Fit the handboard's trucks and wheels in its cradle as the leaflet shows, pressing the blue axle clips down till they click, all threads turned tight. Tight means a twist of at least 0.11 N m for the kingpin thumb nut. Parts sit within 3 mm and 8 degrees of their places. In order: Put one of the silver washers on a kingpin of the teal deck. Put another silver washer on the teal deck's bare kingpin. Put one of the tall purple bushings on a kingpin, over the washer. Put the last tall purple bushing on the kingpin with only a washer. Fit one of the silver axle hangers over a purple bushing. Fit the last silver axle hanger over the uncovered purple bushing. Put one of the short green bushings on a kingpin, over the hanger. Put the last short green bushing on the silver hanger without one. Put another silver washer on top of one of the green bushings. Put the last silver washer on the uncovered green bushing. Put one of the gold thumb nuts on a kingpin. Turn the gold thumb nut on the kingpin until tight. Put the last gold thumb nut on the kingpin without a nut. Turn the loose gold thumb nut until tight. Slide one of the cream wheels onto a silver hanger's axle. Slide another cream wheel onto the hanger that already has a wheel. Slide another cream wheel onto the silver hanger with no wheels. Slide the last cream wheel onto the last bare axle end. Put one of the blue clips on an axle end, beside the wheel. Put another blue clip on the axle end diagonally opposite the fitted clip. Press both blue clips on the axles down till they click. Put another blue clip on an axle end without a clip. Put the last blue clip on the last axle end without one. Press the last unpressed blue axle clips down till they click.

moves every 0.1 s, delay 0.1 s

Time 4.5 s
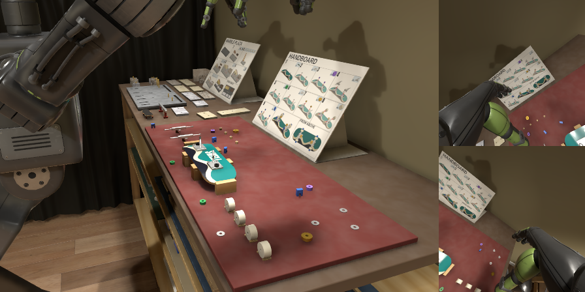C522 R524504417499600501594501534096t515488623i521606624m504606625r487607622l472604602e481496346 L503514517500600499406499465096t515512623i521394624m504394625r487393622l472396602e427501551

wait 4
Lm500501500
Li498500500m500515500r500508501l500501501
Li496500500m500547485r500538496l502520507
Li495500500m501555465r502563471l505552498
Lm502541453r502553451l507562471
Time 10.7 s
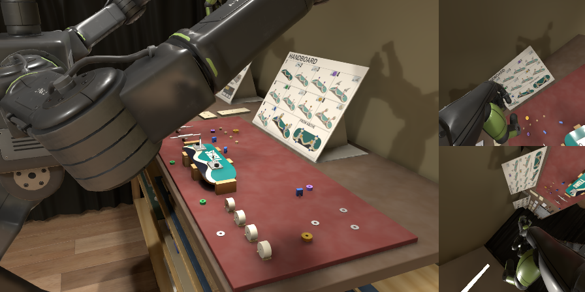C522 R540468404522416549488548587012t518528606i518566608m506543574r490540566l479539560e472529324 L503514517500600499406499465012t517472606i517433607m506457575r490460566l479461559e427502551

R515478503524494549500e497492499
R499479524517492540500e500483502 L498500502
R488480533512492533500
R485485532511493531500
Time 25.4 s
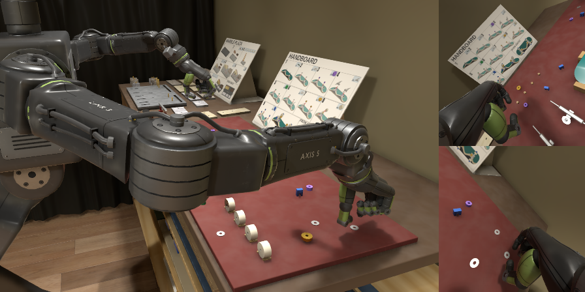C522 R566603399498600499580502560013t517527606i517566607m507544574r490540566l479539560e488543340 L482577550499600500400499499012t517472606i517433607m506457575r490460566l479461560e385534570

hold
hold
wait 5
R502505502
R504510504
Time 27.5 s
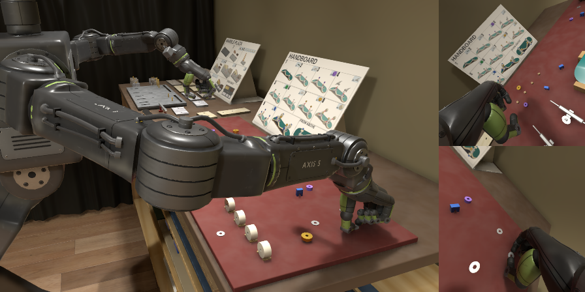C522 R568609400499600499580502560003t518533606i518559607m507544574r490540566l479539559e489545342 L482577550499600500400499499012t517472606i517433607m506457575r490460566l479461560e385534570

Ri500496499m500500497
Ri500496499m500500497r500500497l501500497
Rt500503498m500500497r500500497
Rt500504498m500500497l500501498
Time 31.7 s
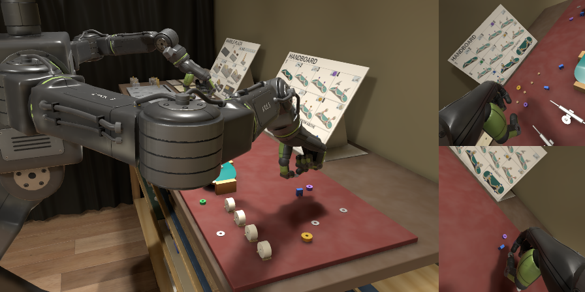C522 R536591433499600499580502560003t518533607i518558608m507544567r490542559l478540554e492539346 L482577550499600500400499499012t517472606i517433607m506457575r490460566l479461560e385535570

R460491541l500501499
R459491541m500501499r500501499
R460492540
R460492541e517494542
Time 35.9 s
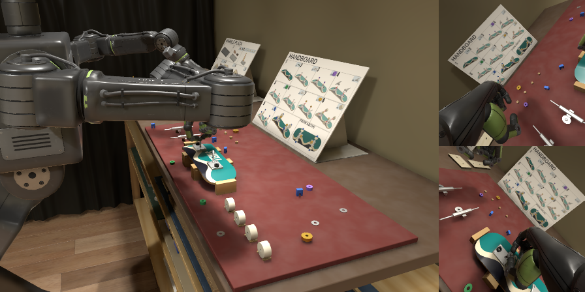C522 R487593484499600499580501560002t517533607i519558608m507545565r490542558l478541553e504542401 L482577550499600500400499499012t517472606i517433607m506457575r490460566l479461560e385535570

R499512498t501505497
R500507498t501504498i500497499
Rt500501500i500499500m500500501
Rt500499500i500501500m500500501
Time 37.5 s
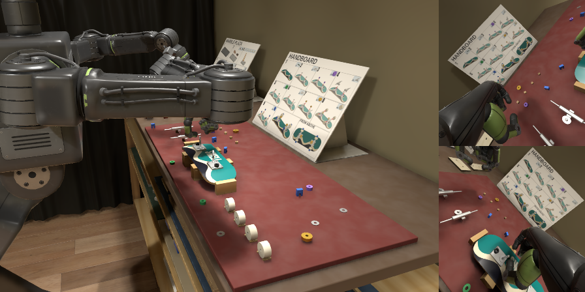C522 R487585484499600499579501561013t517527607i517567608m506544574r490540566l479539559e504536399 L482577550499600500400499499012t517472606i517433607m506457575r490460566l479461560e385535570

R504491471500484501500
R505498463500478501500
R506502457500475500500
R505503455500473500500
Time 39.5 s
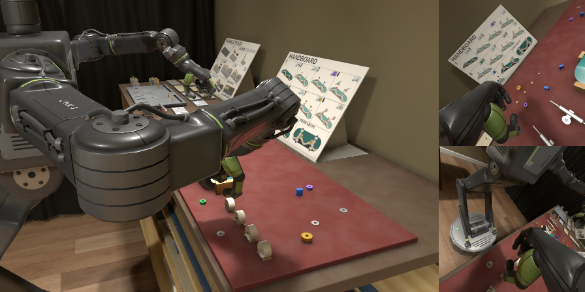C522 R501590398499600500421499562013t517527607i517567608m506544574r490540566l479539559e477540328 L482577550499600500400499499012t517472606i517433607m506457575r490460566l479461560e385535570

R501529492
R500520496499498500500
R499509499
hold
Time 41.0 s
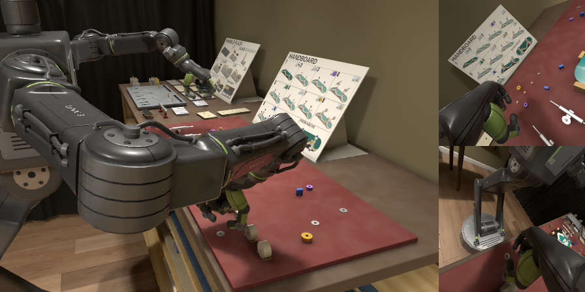C522 R502602395498600499417499556013t517527607i517567608m506544574r490540566l479539559e478543329 L482577550499600500400499499012t517472606i517433607m506457575r490460566l479461560e385535570

R497511502e502501502
R497513502e502501502
R498511501t500505500i500495500e501501501
R498508500
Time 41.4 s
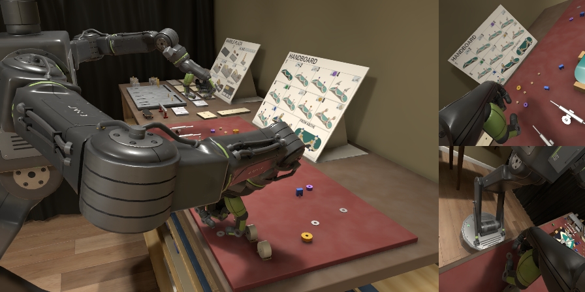C522 R501607396498600499417499556011t518528607i517566608m506544574r490540566l479539559e479543330 L482577550499600500400499499012t517472606i517433607m506457575r490460566l479461560e385534570

Ri501495500
R499500500i501495500
Ri501495500
Rt500501500i500495500
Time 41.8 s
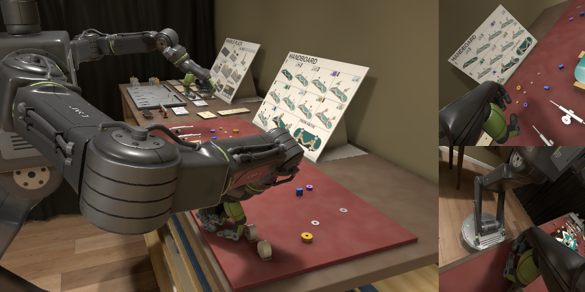C522 R501608396498600499417499556004t517533607i519560608m506543574r490540566l479539559e479544330 L482577550499600500400499499012t517472606i517433607m506457575r490460566l479461560e385534570

Rt500503500i500495500
Rt500500499i500499499
Rt501503498i501497498m500500499r500500499l500500499
R500499499i501496497m500500497r500500497l500500497 L500500500
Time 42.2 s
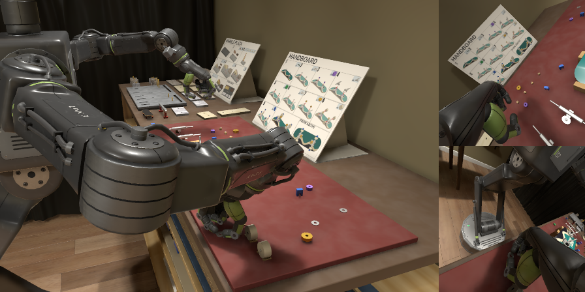C522 R501608396498600499417499556003t518532607i519558608m506543573r490540565l479539559e479544330 L482577550499600500400499499012t517472606i517433607m506457575r490460566l479461560e385534570

R499494499t500504498 L502506500
R499488500m500500497r500500497l501500497 L505514500500501500500
R499485504500503500500m500500497r500500497l501501498 L512526500500502499500
R498485509500508500500m500500497l500501498 L517537500500503499500
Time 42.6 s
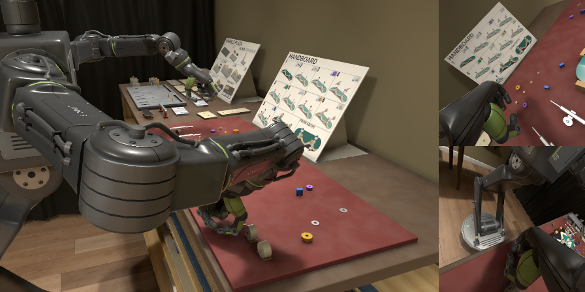C522 R501603397498600499419499558003t518533607i519558608m506544569r490540561l479540555e479543330 L486586550500600500400500501012t517472606i517433607m506457575r490460566l479461560e388536570

R497487518500517500500m500500497r500500497l500500498 L518541500500503500500
R497488527500524500500m500500497l500500498 L515538500500502500500
R496489532500528500500 L509526500500501499500e510505499
R495489535500531500500m500501498r500501499l500501499 L503517500
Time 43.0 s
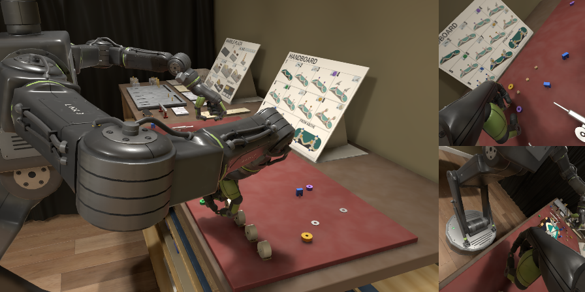C522 R500599409498600499445500583003t518533607i519558608m506544566r490540559l479540553e478542329 L492600550499600500400499504012t517472606i517433607m506457575r490460566l479461560e395541570

R494488536500532499500 L500506500
R495488536501532499500
R496488537501532500500m500500499r499501499e507496505 L499499500
R496489536500532500500e512494510
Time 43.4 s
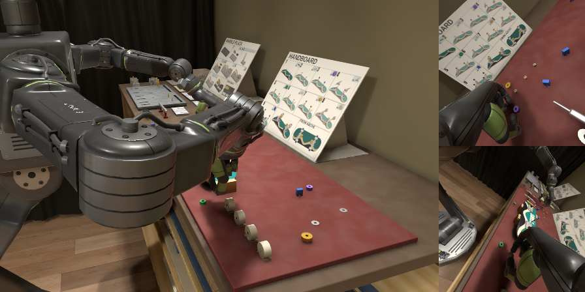C522 R498595423498600499483501599003t518533607i519558608m506545565r490541558l478541553e479541330 L492601550500600500400500504012t517472606i517433607m506457575r490460566l479461560e395541570

R496489536500532499500
R495489537500533499500
R495489536500532500500
R495488536501532500500
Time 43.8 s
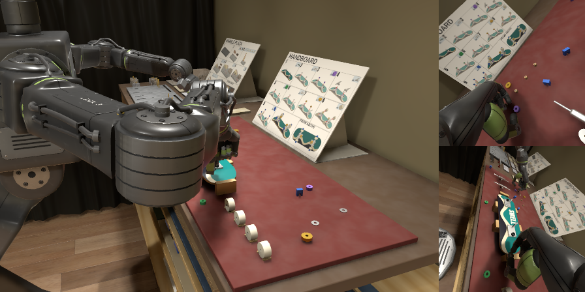C522 R497590440498600498535502594003t518533607i519558608m506544564r490542558l478541552e488540340 L492601551500600500400500504012t517472606i517433607m506457575r490460566l479461560e395541570

R496488537501533499500
R497488536501533499500
R497489532500529499500
R497492526500524499500e519496551
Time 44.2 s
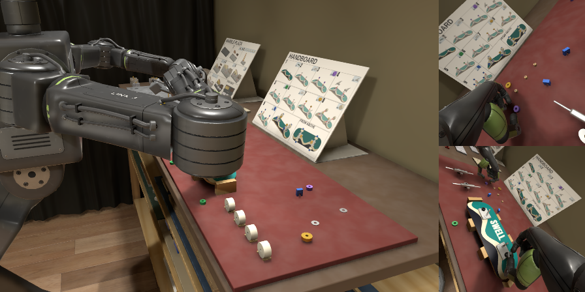C522 R495586455499600499572501569003t517533607i519558608m506544564r490542558l478541552e500541362 L492602551500600500400500504012t517472606i517433607m506457575r490460566l479461560e395541570

R497498517500516500500
R498504508500508500500
R499504501500503500500
hold
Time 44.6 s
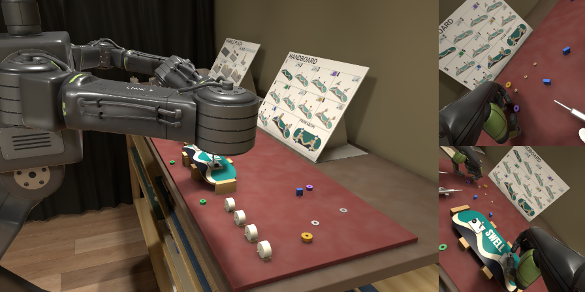C522 R495587459499600499580501560003t517533607i519558608m506544564r490542558l478541552e503541372 L492601551500600500400500504012t517472606i517433607m506457575r490460566l479461560e395541570

hold
hold
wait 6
R500500498
hold
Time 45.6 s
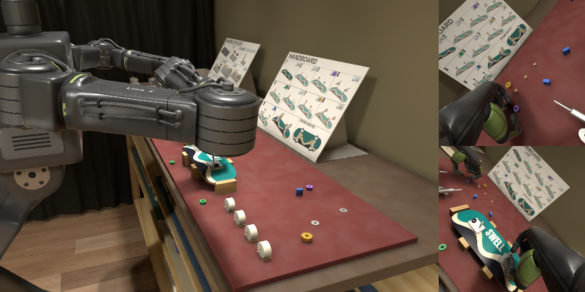C522 R495587459499600499580501561003t517533607i519558608m506544564r490542558l478541552e503541372 L492601551500600500400500504012t517472606i517433607m506457575r490460566l479461560e395541570

hold
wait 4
R503502497
R506505496
R506506496
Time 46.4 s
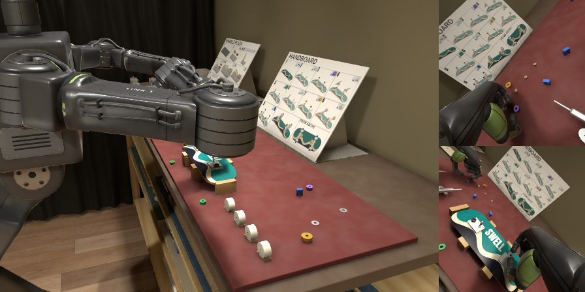C522 R496588458499600499579501561003t517533607i519558608m506544564r490542558l478541552e502542370 L492601551500600500400500504012t517472606i517433607m506457575r490460566l479461560e395541570

R505505497
R501503499
R499502499
R498501499
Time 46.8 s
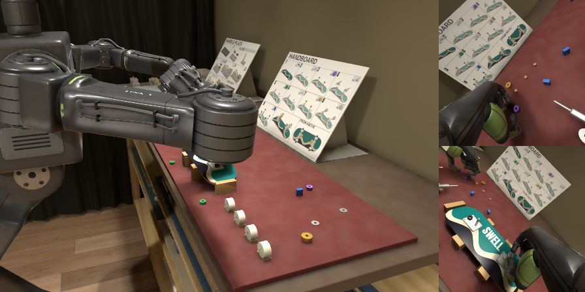C522 R497590458499600499580501561003t517533607i519558608m506544564r490542558l478541552e502543369 L492601551500600500400500504012t517472606i517433607m506457575r490460566l479461560e395541570

hold
R499499499i500497499r500501499
Rt500502498i500498500m500500501r500501500
R499500499m500500502r500500501l500500501 L500500498
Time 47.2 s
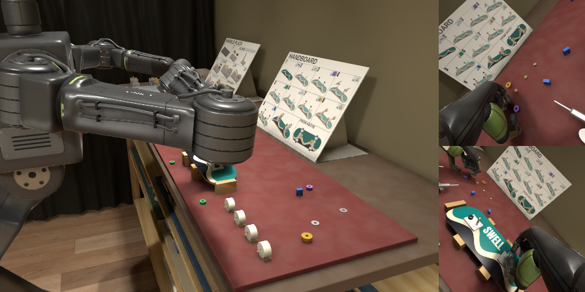C522 R497590458499600499580501561003t517533607i518558608m506544564r490542558l478541552e502543369 L492601551500600500400500504012t517472606i517433607m506457575r490460566l479461560e395541570

R499504499m500500503r500499502l501499502 L502505498
R499508499i501497498 L504511497
R500512499 L504514497
R500513499 L502512498
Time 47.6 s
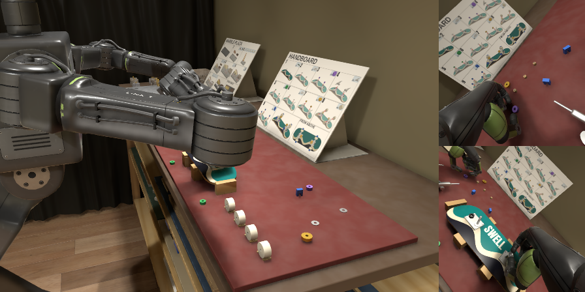C522 R497593458499600499580501561003t518534606i518559609m506544567r490541560l479540554e502545369 L493605550500600500400500504012t517472606i517433607m506457575r490460566l479461560e397543569

R500511498 L499506499
R499507499t500501500i500497499r500500501 L499501499
R499503499i500499500r500500501
Rt500499500i500501500r500500499 Lt500501500i500500501
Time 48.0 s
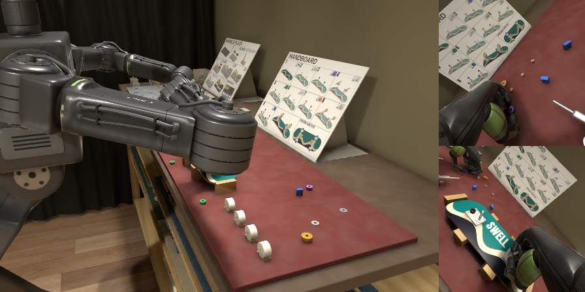C522 R497597458499600499580501561003t518533607i518558608m506544567r490541560l479540554e502548369 L493607550500600500400500504012t517472606i517433607m506457575r490460566l479461560e397543569

Rt500497500i500504500r500500499
Rt500494500i500506500
Rt500496500i499506500m500499503r500500502l500500502
Rm500499505r500499504l500499502
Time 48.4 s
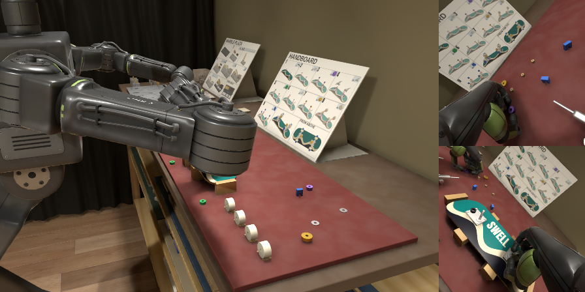C522 R497597458499600499580501561009t518529606i518563608m506544567r490541560l479540554e501548369 L494608550500600500400500504012t517473606i518434607m506457575r490460566l479461560e397543569

Ri499502499m500500505r500499505l500499503
Ri500500499m500500504r500499503
Rr500500502l500500502 Lt500500501i499500502
hold
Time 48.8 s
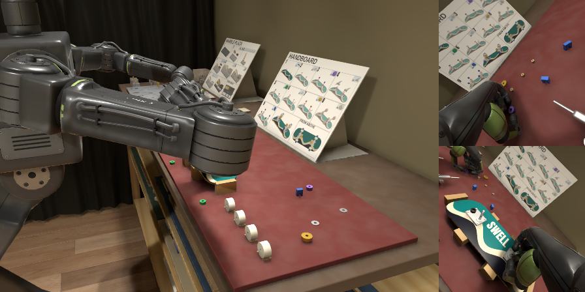C522 R497597458499600499580501561011t518528606i518565607m506543574r490540565l478539558e501548369 L494607550500600500400500504012t517473606i517434608m506457575r490460566l479461560e397543569

Rr500500501l501500502
Rr500500501 Li499499501
L498501499
L498498499
L498496499
hold
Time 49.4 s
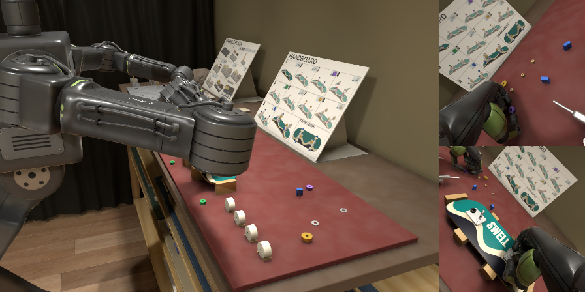C522 R497597458499600499580501561011t518528606i518565607m506543574r490540566l479539560e501548369 L493607550500600500400500504013t517473607i517433608m506457575r490460566l479461560e397543569

hold
L499499499t500500499i500500499
Lt500495499i501506499
L499500499
L499500499i501505500
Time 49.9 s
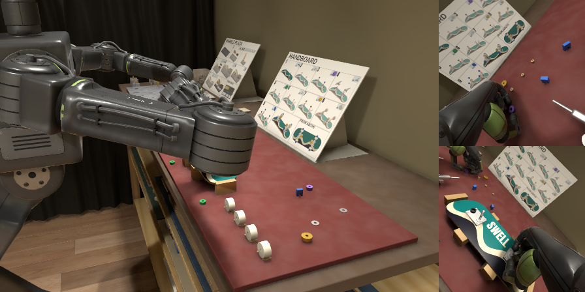C522 R497597458499600499580501561011t518528606i518565607m506543574r490540566l479539560e501548369 L493607550500600500400500504006t517469606i518438608m506457575r490460566l479461560e397543569

L500500499i500505500
Lt500499500i500505500
Lt500498500i500505500
Lt500501500i500501499m500500499
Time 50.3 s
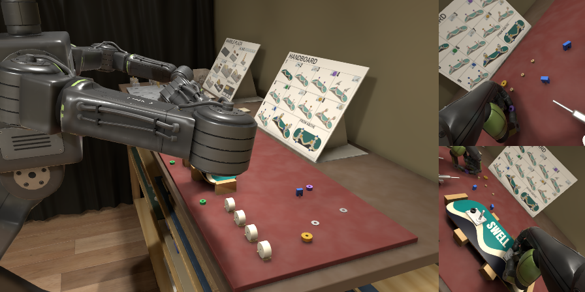C522 R497597458499600499580501561011t518528606i518565607m506543574r490540566l479539560e501548369 L493607550500600500400500504003t517468606i518441608m506457575r490460566l479461560e397543569

Lt501498499i501503498m500500497r500500498l500500498
Lt501498498r500500497l501500497
L499499499t501496498i501504498m500500497r500500497
Lm500500497r500500497l501499497
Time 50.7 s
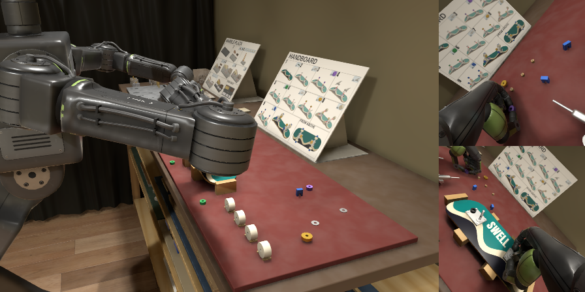C522 R497597458499600499580501561011t518528606i518565607m506543574r490540566l479539560e501548369 L493607550500600500400500504002t518467605i519442608m506457572r490460563l479461557e397543569

L499499498m500500497r500500497
Lt499498499m500500497r500500497l500500498
Lm500500497r500500497l500500498
hold
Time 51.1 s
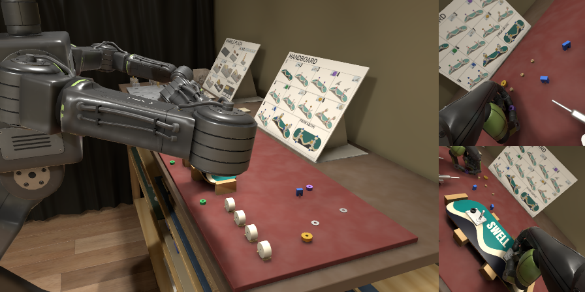C522 R497597458499600499580501561011t518528606i518565607m506543574r490540566l479539560e501548369 L493607550500600500400500504002t518466606i519441608m507457568r490460560l479460554e397543569

Lm500500497r500499498l500499498
hold
R499495499t500499500i500501500 L499496499
R499487499 L499491499m500499499r500499499l500499500
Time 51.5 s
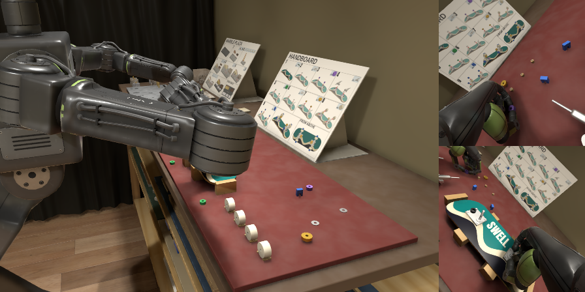C522 R497596458499600499580501561011t518528606i518566607m506543574r490540566l479539560e502547369 L493607550500600500400500504002t518466606i519441608m507457565r490459558l478459552e397543569

R500478499 L499486496
R500471499e503480500 L498483491
R504474497500502500500e502482499 L497482481500499500500
R512487494500504500500 L496483467500498500500
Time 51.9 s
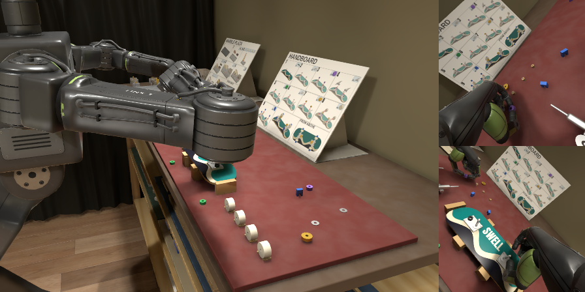C522 R499586458499600500581501559012t518527606i518566607m506543574r490540566l479539560e502541369 L492600545500600500400500503002t518466606i519441608m507456564r490459558l478459552e396541570

R524500491500506500500 L494482455500498500500
R537507487500509500500 L493481448500498500500
R545511484500512500500 L493481446500498500500e522496496
R548512483500513500500 L492481446500498500500e527495494
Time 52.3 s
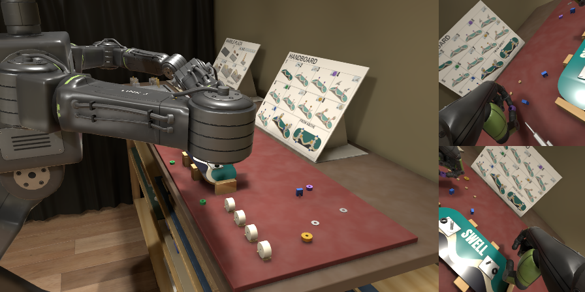C522 R513589453499600499587502549012t518527606i518566607m506543574r490540566l479539560e501542364 L490594525500600500400500500002t518466606i519441608m507456564r490459558l478459552e403541569

R549512483500513500500 L492481447500498501500e532496492
R549512483500513499500 L492481447500498501500e537497489
R549513483500513499500 L492481446500498500500e542496484
R549512483501513499500 L492481448500498500500e544494480
